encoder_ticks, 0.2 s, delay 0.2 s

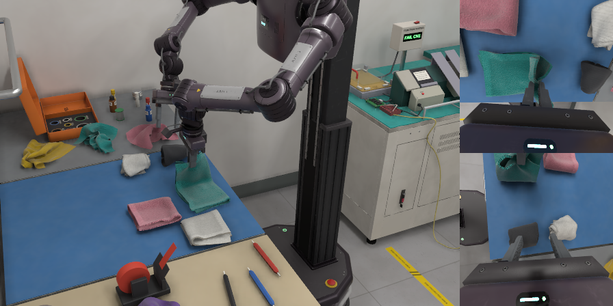R joints 50 62 -79 109 -46 -17 30, 445 -172 924, 24 34 -91, 97 -1 26, 57. L joints 53 25 -78 85 -73 -28 140, 435 36 880, 0 -15 -99, 0 -99 15, 9. Torso joints 864. Base. Camera 909 1388 1744, -36 -79 -50, -91 41 -1
2621,2749,1149,3291,1520,1851,2390,57,2650,2329,1160,3015,1218,1735,3642,9,864,0,0,2048

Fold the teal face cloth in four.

2621,2748,1149,3290,1520,1851,2390,57,2609,2443,1189,3067,1283,1789,3551,5,864,0,0,2048
